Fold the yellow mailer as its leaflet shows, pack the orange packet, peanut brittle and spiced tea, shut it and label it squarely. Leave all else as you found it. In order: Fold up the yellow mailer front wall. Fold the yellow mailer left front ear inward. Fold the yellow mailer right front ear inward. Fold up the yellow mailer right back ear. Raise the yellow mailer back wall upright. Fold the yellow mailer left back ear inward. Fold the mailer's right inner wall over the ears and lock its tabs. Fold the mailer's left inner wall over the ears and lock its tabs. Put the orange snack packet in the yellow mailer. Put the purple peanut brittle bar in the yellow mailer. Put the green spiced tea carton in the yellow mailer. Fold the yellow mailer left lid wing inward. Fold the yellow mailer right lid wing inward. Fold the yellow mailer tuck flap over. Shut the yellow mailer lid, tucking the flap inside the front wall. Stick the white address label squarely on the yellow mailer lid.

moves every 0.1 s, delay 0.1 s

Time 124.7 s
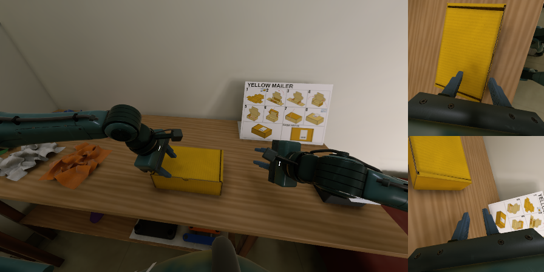C537 R548579334474547584510415551030e629556252 L473583330529593524487529405049e386532292

R548493501524500495500 L495489535487502492500
R545495490518499496500 L496493534487502492500
R539497483513498497500 L496494531489502493500
R535498479510497498500 L496496525491502494500
R530501475507497499500 L498498514
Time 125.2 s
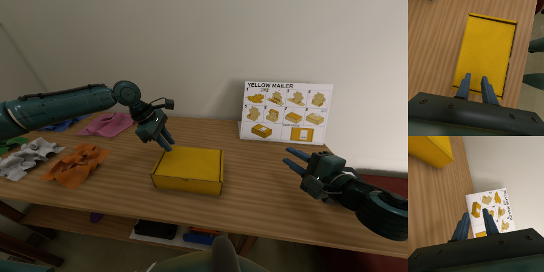C537 R569576329474522594504403524030e634547228 L471579345541591504486511402024e389534295

R526502473504497500500 L500500504499500499500
R525501472503497500500
R526502473502497501500
R526503474501496501500
R528504475501496501500
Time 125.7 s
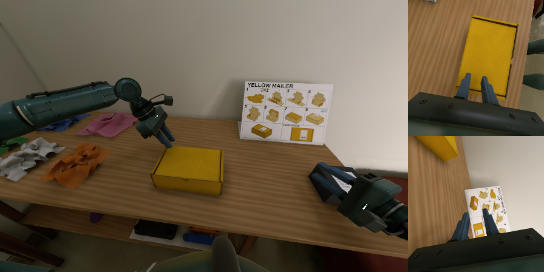C537 R583578314469516594502402517030e631530208 L471578347543590502486509401024e390535297

R536504475501495501500e488469488
R544505473500494501500e489464498 Le500497499
R547506472500493501500
R548506473500493502500
R543509477500494502500
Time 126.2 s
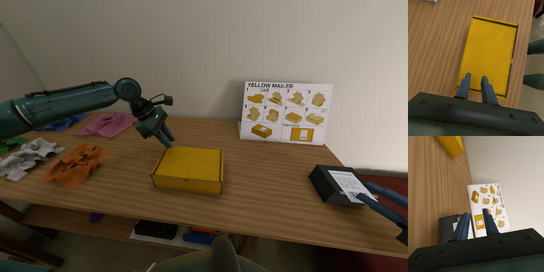C537 R605580299459515590502401517030e625514201 L471578347543590502486509401024e390534297

R536511482500495501500 L500500500
R525514489
R516518495500498500500
R508521500
R503522503
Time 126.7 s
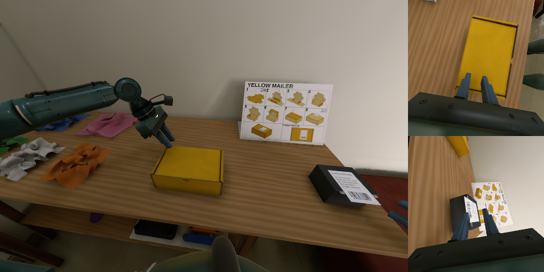C537 R620588292452514587502402517030e628516206 L471578347543590502486509401024e390534297

R501515503
hold
R500501500
hold
R499500501
R494501507
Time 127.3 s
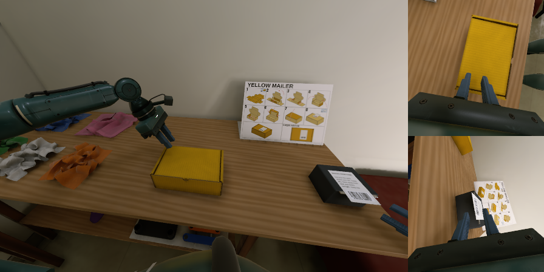C537 R621593293452514587502402517030e630521209 L471578347543590502486509401024e390534297

R488502513
R487503514
R491502512
R494502510
R495502509
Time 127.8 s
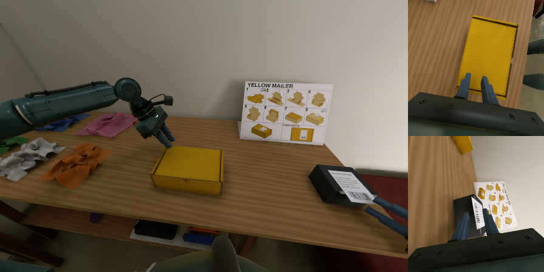C537 R616594299452514587502402517030e631523210 L471578347543590502486509401024e390534297

R496501507
hold
R500500500
R501500499500500500470
hold
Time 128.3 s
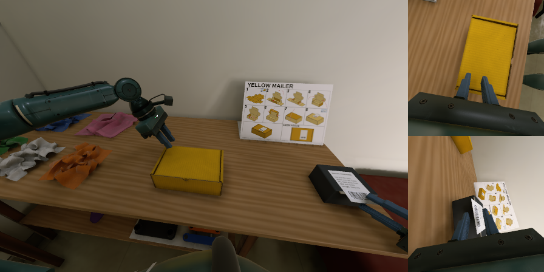C537 R614595301452514587502402517030e631525210 L471578347543590502486509401024e390534297

hold
hold
hold
hold
hold
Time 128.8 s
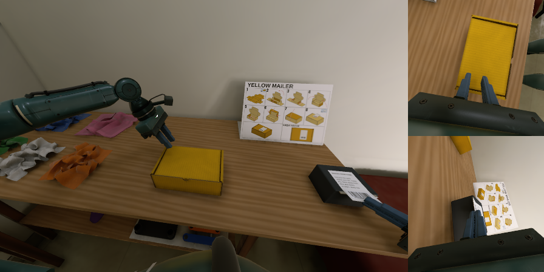C537 R615594301452513587502401516000e631525210 L471578347543590502486509401024e390534297

hold
R499496495e497495492
R498489492e495489490
R495477493
R488470498
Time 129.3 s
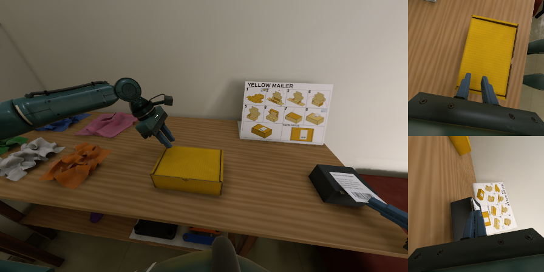C537 R614591299452514587502401517000e630523208 L471578347543590502486509401024e390534297

R472473504499500500500
R456480508
R447485511499500501500
R445488512e501509493
R446490514499500500500e505520496
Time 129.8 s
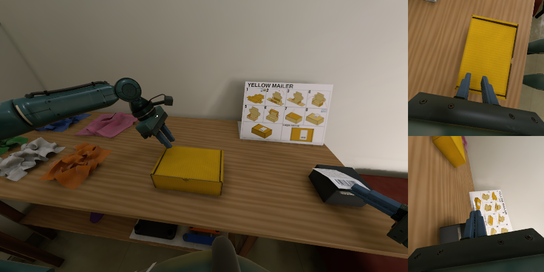C537 R594579303453515587503402519000e626515203 L471578347543590502486509401024e390534297

R449491516499500500500
R459494520
R470497524499500500500
R474498526499499500500
R473498523
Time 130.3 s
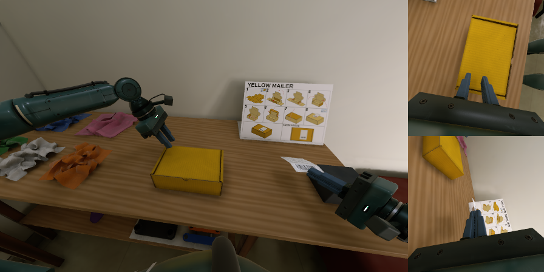C537 R572575314453516587503402520000e631529207 L471578347543590502486509401024e390534297

R473499520
R473500519
R472500520
R463500520
R453500519499500500500
